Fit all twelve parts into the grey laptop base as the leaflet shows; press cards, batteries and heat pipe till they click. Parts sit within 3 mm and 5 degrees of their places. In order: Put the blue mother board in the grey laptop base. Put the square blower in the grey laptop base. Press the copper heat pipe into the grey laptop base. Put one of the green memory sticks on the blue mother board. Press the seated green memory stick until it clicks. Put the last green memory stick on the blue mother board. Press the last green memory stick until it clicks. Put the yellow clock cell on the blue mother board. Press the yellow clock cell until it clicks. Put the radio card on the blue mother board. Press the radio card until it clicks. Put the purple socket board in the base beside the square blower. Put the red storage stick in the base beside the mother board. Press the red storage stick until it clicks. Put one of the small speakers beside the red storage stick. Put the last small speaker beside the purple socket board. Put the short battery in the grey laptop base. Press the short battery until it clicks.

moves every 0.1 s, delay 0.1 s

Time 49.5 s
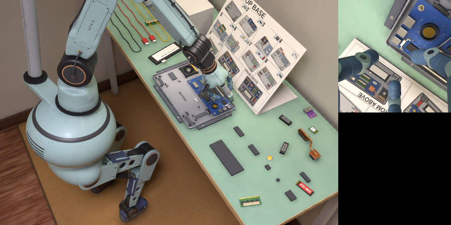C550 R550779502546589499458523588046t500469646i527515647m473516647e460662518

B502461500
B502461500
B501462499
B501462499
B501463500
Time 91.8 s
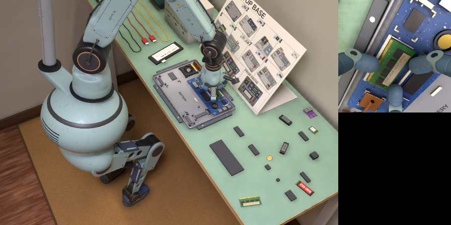C550 R539793518506600504412507453037t500472632i523514631m479514632e478666531

Rt500499500
hold
Rm501500500
hold
hold
hold
hold
Rm499500500
hold
hold
Ri500501500
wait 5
R500499500
R500496500
R501495501499500501500t500499501i504501501m495503501
R504497502497500504500t500498501m494503501
R506499502497500506500i504501501
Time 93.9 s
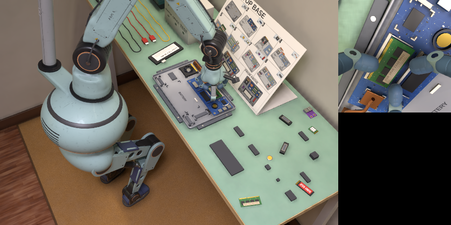C550 R539792518505600503412506453039t500471632i523515631m478514631e478665532

R504500501498500504500t500498500m496501501
Ri502501501
Rt500499500
hold
Rt500510500i491494500m509494500
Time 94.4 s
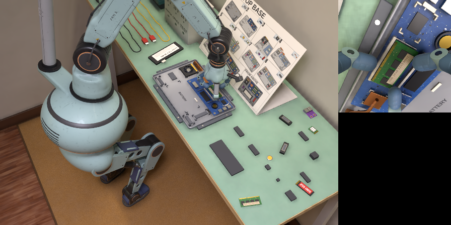C550 R540791518500600500412500452047t500469632i528516633m472516633e480667532

Rt500511500i490494500m510494500
Rt500511500i489494500m511494500
Rt500511500i489494500m511494500
Rt500500499i497498498m503498498
Rt500507495i488493491m512493491
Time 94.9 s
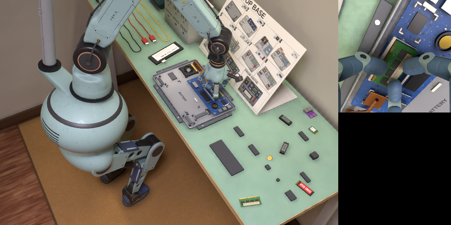C550 R540791518500600500412500452019t500483633i515509633m485509633e480667532

Rt500502500i497498500m503498500
Rt500502501i498499502m502499502
Rt500501503
R500501500t500504498i494496496m506496496
R500503500t500513492i483491486m517490486
R500506500t500501501i501501501m499501501
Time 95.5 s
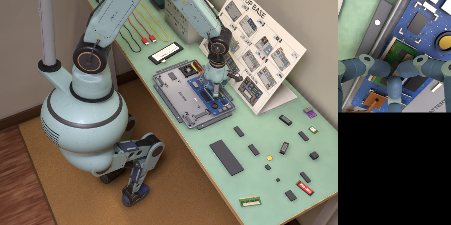C550 R540792518500600500412500452009t500486632i510506632m490506632e480667532

R500507500t500497503
R500507500m495504504
R500509500t500496503m495503503
R500511500t500495504i505503504m495503504
R500512500m494504505
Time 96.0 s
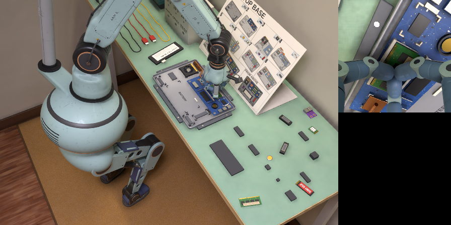C550 R540794518501600500412501452002t500490630i508504629m492504629e481668532

Rt500494506i506503506m493504506
Rt500493506i507504506
Rt500492507i508504507m492505507
Rt500491508i509505508m491506508
R501500500t500477508i521512507m479512507
R500497500t500466508i530517506m470518506
R499495499500500500500t500466505i530517503m470518503
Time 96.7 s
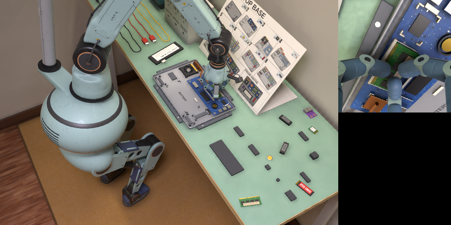C550 R541792518500600500412500452023t500480634i517510634m483510633e481667532

R497488498t500487500i522513500m477513500
R496478494499501497500t500505497i506503499m492504499
R493470487498503493500t500512496i492495498m508495498
R488469478498506489500t500510497i488493499m513492499
R483476469498510484500t500504499i490494499m512493499
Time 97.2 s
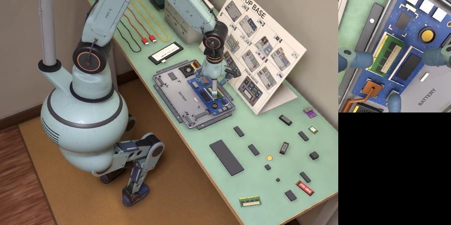C550 R538782514508600498411506455061t500466634i535520634m464521634e473663532

R482487466498510482500t500501500i494497499
R485500471498508484500t500501500
R490506479498506489500
R495505490t500500501
Rt500500501
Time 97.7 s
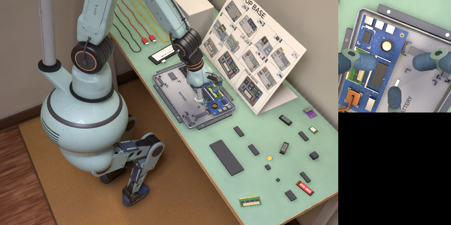C550 R531779500532594492410528468046t500469633i527516633m473516633e457656533

R500500500500500500500t500500499
hold
hold
hold
B499497500
B498493500
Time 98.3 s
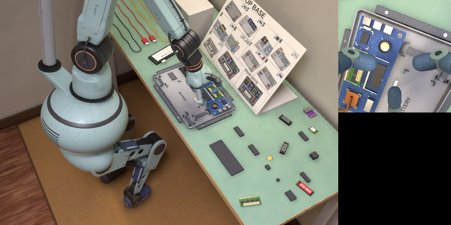C550 R531779500533594492410529468046t500469633i527516633m473515633e457656533

B497489500
B496485501
B495482501
B494478501
B493475500
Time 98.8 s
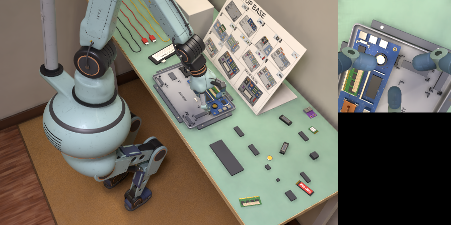C550 R535779493533594492410529468046t500469633i527516633m473515633e460656527

B493472500
B492470501
B491468501
B491466501
B490464501
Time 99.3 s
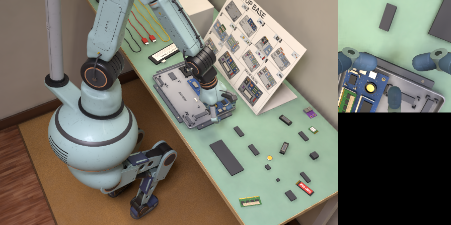C550 R543779479533594492410529467046t500469633i527516633m473515633e468656513

B490462501
B490461501
B490461501
B489461501
B489462501
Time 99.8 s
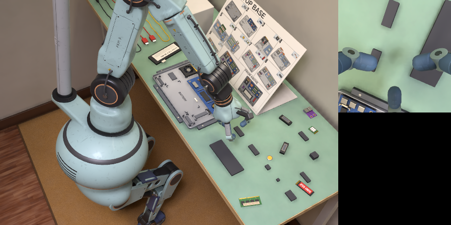C550 R553779460533594492410528467046t500469633i527516633m473515633e478656494

B490462501
B490463501
B490464501
B491467501
B492469501
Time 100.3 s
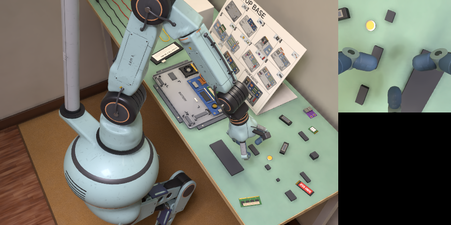C550 R563779442533594493410528467046t500469633i527516633m473515633e488656476

B492471501
B493474501
B494478500
B495481500
R500500501 B496484500
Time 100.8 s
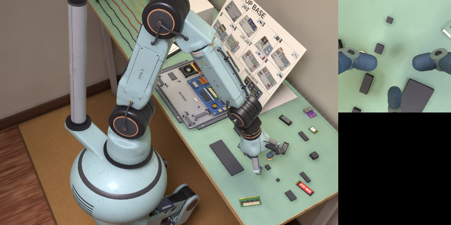C550 R571779430533594493410528467046t500469633i527516633m473515633e496656463

B497488501
B497491501
hold
hold
hold
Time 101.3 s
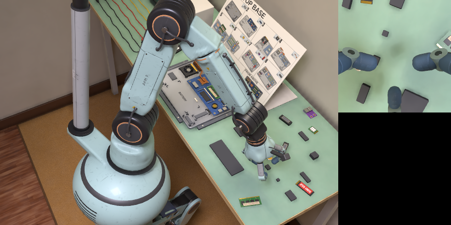C550 R573779425533594493410529466046t500469633i527516633m473515633e499656457

hold
hold
R497495490502502507500
R493492479503505513500
R488500466503508514500
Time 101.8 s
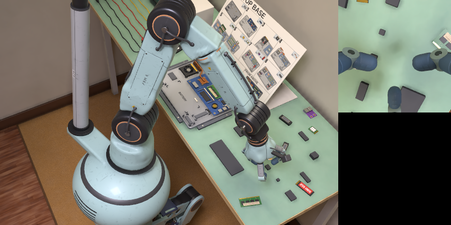C550 R572777423526596494408523469046t500469633i527516633m473515633e499657457

R485511459503511512500
R487521463504510512500
R491527473504507513500
R495527484503504510500
R497523492501502505500
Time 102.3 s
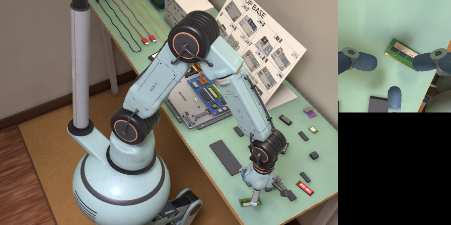C550 R565786406503600499401502485046t500469633i527516633m473515633e512661446

R498518497
R500513499500500500500
R500507500
R500502500
hold
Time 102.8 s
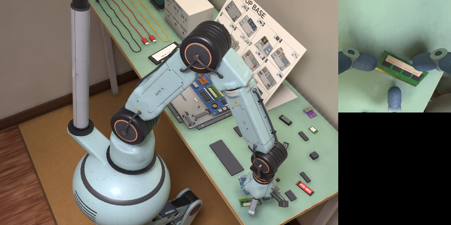C550 R564794405500600500401500486046t500469633i527516633m473515633e519665441

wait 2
R500501500
R501503501500501500500
R501504502
R500504501
R500505500
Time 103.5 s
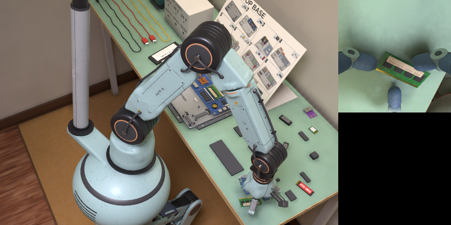C550 R564795405500600500401500486046t500469633i527516633m473515633e520666441

R500505500
R500505500
R500505500
R500500500
hold
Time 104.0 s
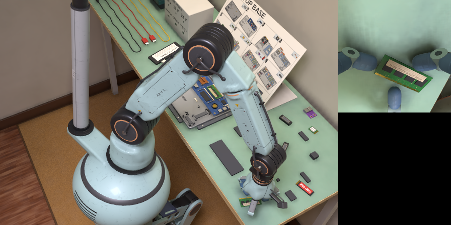C550 R564797405500600500401500486046t500469633i527516632m473515632e521667441

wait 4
Rt500501500i498499500m502499500
Rt500503500i496498500m504498500
hold
Ri496498500m504498500
Rt500506500i496497500m504498500
Ri496497500m504498500
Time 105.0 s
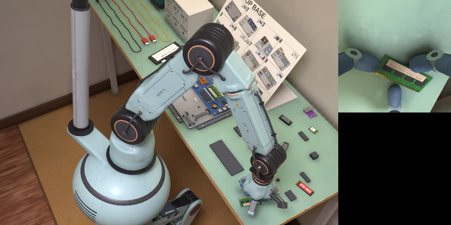C550 R564797405500600500401500486039t500472633i524514632m476514633e521667441

Ri496497500m504497500
Rt500499499i499500499m501499499
Rt500500498i496498497m504497497
Rt500503497i493497495m507496495
Rt500504498i492496496m508496496
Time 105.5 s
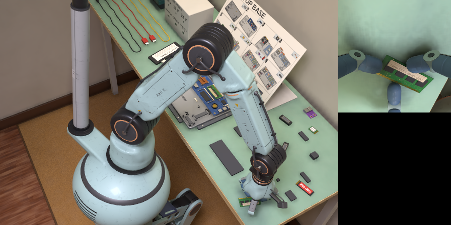C550 R564797405500600500401500486033t500475632i521512633m479511633e521667441

R500497500
R500494500
R499491500
R499488500
R500490500
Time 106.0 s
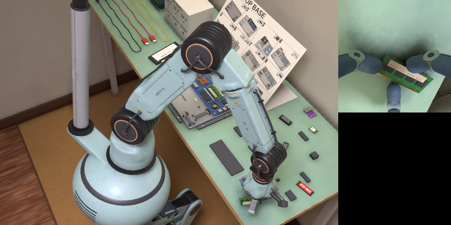C550 R564794405500600500401500486033t500475632i521511633m479511633e520666441

hold
hold
R498490508500497500500
R495480517499491499500
R491479525498479496500
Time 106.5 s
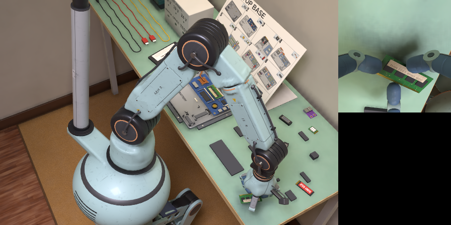C550 R564790406500600500401500485033t500475632i521511633m479511633e517664443

R490485530497469494500
R490489531496464494500
R490492529496463495500
R490494528496462496500
R491495526495462497500
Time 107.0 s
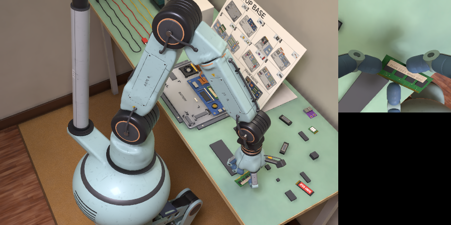C550 R560782420509600497420506441033t500475632i521511633m479511633e501657455

R492496526495462497500
R492497526495462498500
R492497526495463499500
R492497525495463500500
R492498525495463500500
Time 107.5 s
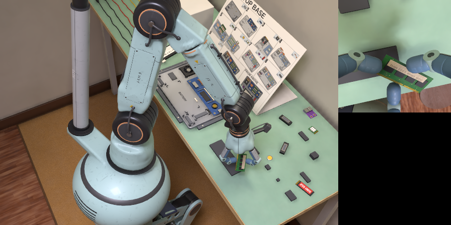C550 R555780436517598497485499401033t500475632i521511633m479511633e489654461

R492498525495462500500
R492498525495462501500
R492499525495462502500
R493499524496462502500
R493499524496462501500
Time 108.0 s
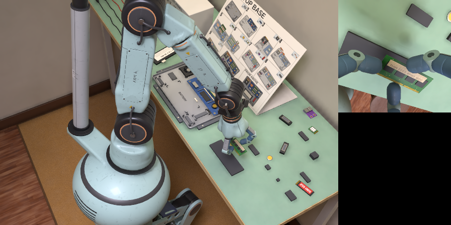C550 R551779449518598499553490416033t500475632i521511633m479511633e482654462

R493500525496462501500
R492500525496462500500
R492500524496462500500
R492500524496463499500
R493501525496462499500
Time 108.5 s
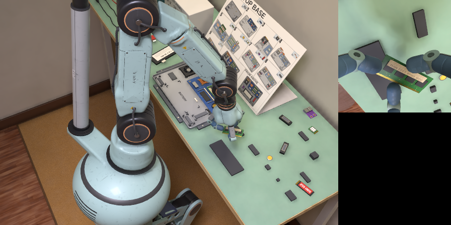C550 R547779463516599503595486472033t500475632i521511633m479511633e478653461

R493501525496462499500
R493501525496462500500
R492501524496462500500
R492502524496463500500
R492502525496462500500
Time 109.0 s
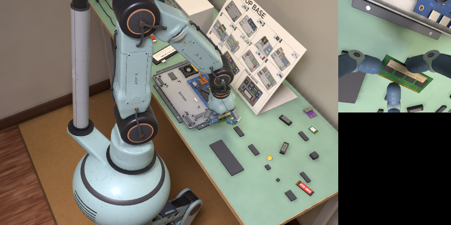C550 R543779476514599505589485542033t500475632i521511633m479511633e477653459

R493503525496463500500
R493503525496463501500
R493504525496462501500
R493504525496462501500
R492505526496462502500
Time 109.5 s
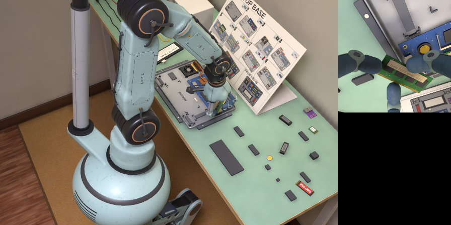C550 R539781489509599505540492591033t500475632i521511633m479511633e482653460

R492506526496462502500
R492508527496463503500
R492510527497464503500
R493512524498470502500
R494514520499477502500
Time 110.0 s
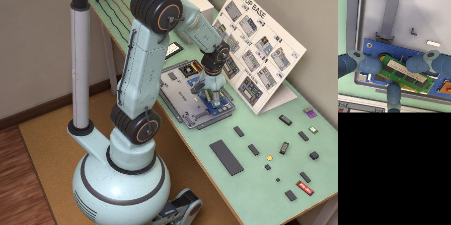C550 R535785504502600501471499596033t500475632i521511633m479511633e490656466

R496514514499488501500
R498512508500496500500
R499507503
hold
hold
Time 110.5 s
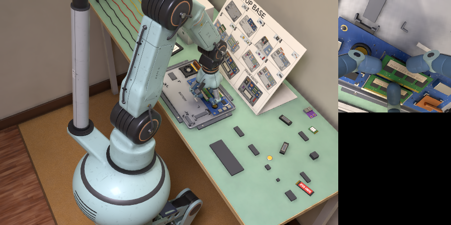C550 R533791511501600500451500587033t500475632i521511633m479511633e496659473

hold
R499501499
R499503499499500501500
R499505499
R500505500
R500504500
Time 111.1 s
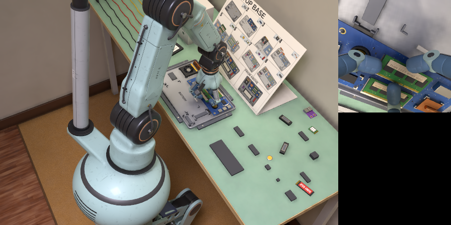C550 R533792510500600499451500587033t500475632i521511633m479511633e497659474

R500500500t500503499i491498496m508498496
hold
hold
hold
hold
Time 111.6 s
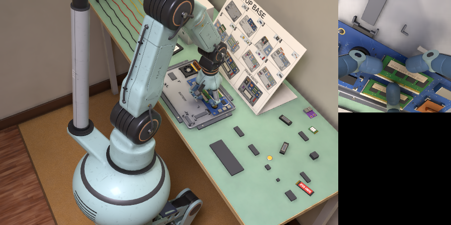C550 R533793510500600500451500587031t500476632i521511633m479510632e497659474

Ri491499495
hold
R500499500
Rm509499496
R500499500499501500500
R500500500499502500500
R500502500
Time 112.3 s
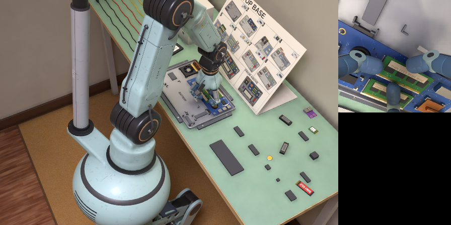C550 R533792510500600499451501587031t500476632i521511632m479511632e497659474

R500504500
hold
R500499500
Rm508499497
R500500500
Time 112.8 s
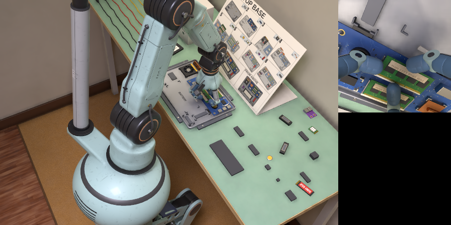C550 R533793510500600499452501588032t500477632i522511632m479511632e497659474

Rm509498497
Ri490498495
Rm509499497
Rt500501499i494499497m505499498
Rt500501500i499500500m501500500
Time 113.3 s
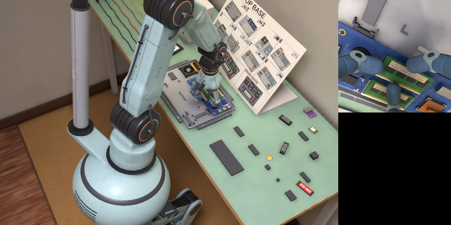C550 R533793510500600499452501588031t500477632i521511632m479511632e497659474

Rt500498500i502501500m498501500
hold
hold
Rt500499500
R500499500
R500496500m498501500
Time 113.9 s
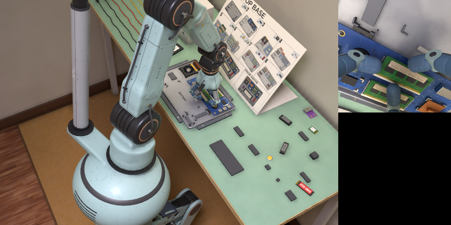C550 R533793510500600499452501588035t500475632i523512632m478511632e497659474

R497495503t500499500m499501500
R493497508501500499500i500501500
R492500510502500499500t500499501m500501500
R495500506
R498500501
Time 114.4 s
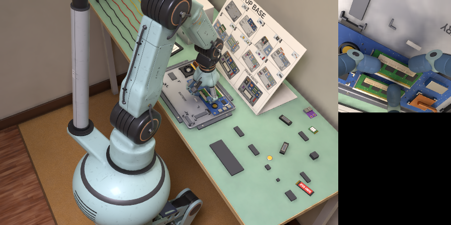C550 R531791513501600500452500588037t500474632i523513632m477512632e496659474

hold
hold
Rt500511500i491495500m509495500
Rt500512500i490494500m510495500
Rt500511500i490494500m510495500
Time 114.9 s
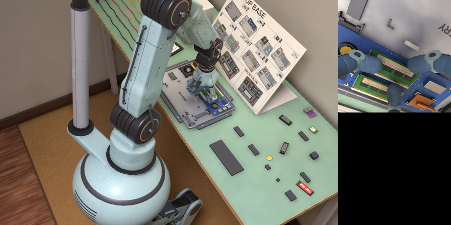C550 R530791513501600500452500588029t500478633i520511633m480511633e495659473

Rt500500499i497499498m503499498
Rt500507495i488494492m512493492
Rt500502500i498499500m503499500
Ri499499502
Rt500502499i497498499m503498499
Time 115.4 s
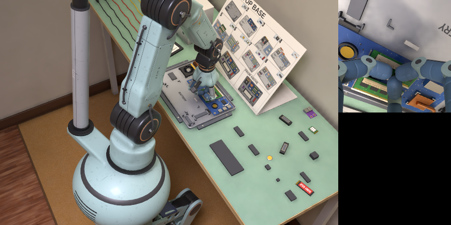C550 R530791513501600500452500588005t500488630i508505628m492505628e495659473

R500502500t500511492i485491488m514491488
R500505500t500499501i501501501m498501501
R500507500m496503504
R500507501t500496504
R500508500t500497503i504503503
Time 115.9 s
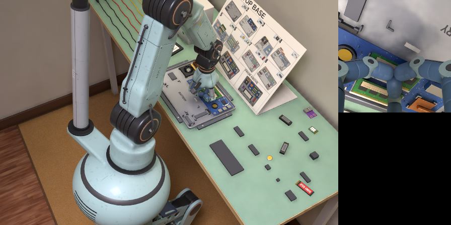C550 R530793513501600500452500588002t500490630i508504630m492504630e496659475

R500510500t500496504i505503504m496503504
R500511500i505504505m495503505
Rt500495506i506504506m494503506
R500510501t500494506i507505506m494504506
Rt500493507i508505507m493504507
Rt500493508i508506508m492505508
R500499501t500483508i517511508m483510508
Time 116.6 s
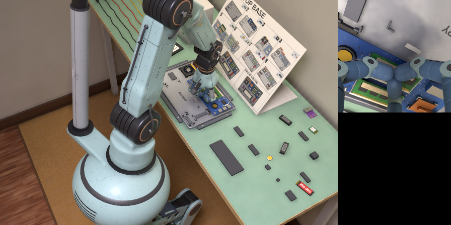C550 R530794513501600501452500588003t500490629i508504629m492505629e497659475

R500497501t500480508i519512508m481511508
R502495497t500481505i518511505m483510505
R507490490t500488502i512507502m489507502
R515484480502500497500t500496500i498499498m498501499
R525483468505500493500t500507497i492495497m506496497
